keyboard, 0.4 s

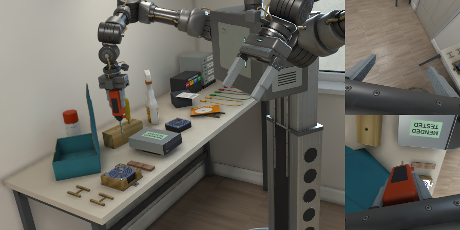R -275 494 1486, 0 100 0, 96 0 -29, 42. L 128 264 826, -59 76 -26, -38 2 93, 110. Base. Camera 1520, -4 35 93, 99 10 0

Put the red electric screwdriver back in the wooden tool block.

R> a32 r5 w88 e13 x10
